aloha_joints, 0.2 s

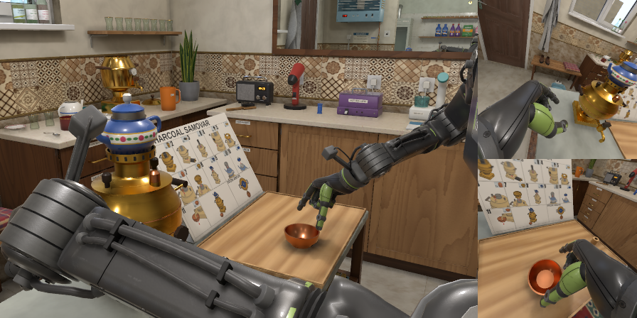R joints 5 61 -43 129 -1 -79 127, 391 -296 842, 37 24 -90, 55 -83 1, 72, tips 15 -12 123, 15 105 124, 6 44 74, -10 40 66, -22 39 60. L joints 44 56 -35 78 105 -49 20, 592 295 1035, 7 -81 -58, -100 -9 0, 24, tips 15 -20 124, 15 -74 125, 7 -44 74, -10 -40 66, -22 -39 59. Torso joints 461. Base. Camera 250 688 1279, 30 -91 -28, -95 -32 0
[0.771, 0.983, -0.606, 1.369, 1.832, -0.848, 0.343, 0.25, 0.015, -0.020, 0.124, 0.015, -0.074, 0.125, 0.007, -0.044, 0.074, -0.010, -0.040, 0.066, -0.022, -0.039, 0.059, 0.083, 1.063, -0.755, 2.246, -0.017, -1.371, 2.219, 0.75, 0.015, -0.012, 0.123, 0.015, 0.105, 0.124, 0.006, 0.044, 0.074, -0.010, 0.040, 0.066, -0.022, 0.039, 0.060, 0.461, 0.000, 0.000, 0.000]

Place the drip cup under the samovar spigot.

[0.772, 0.982, -0.606, 1.368, 1.832, -0.848, 0.343, 0.25, 0.015, -0.020, 0.124, 0.015, -0.074, 0.125, 0.007, -0.044, 0.074, -0.010, -0.040, 0.066, -0.022, -0.039, 0.059, 0.083, 1.019, -0.772, 2.206, -0.050, -1.358, 2.216, 0.74, 0.016, -0.012, 0.123, 0.015, 0.105, 0.124, 0.007, 0.044, 0.074, -0.010, 0.040, 0.066, -0.021, 0.039, 0.060, 0.461, 0.000, 0.000, 0.000]
